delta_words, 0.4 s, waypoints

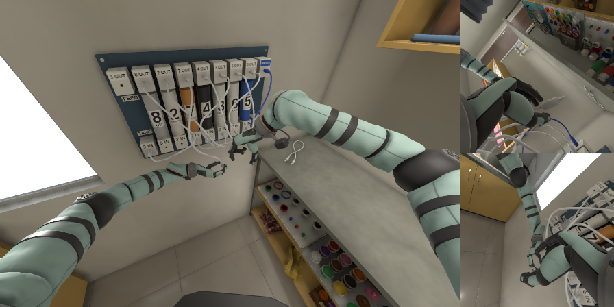R 37 323 359, -1 100 -1, -96 0 28, 31, tips 13 9 104, 13 69 105, 5 36 62. L -41 485 503, 69 3 72, -72 -1 69, 25, tips 13 -21 105, 18 -58 105, 4 -58 106. Base. Head 4 38. Camera 1501, 0 64 77, 100 0 0

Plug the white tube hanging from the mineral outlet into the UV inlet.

R right 0 tipaway 0 open 1t500500501i501500500m500500499 L right 0 close 16t500492500i500509501m500510500 B500500500
